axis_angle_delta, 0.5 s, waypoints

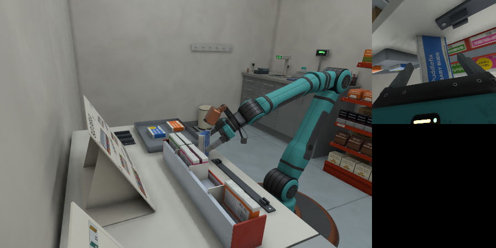R 461 -194 68, 58 -52 -63, 66 75 0, 110. Base. Camera 1144 365 455, -67 -67 -33, -72 70 3

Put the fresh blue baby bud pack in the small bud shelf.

position: -0.6 -0.5 0.0; rotation: -0.02 -0.06 1.00 34.4
base: 0.0 0.0 0.0
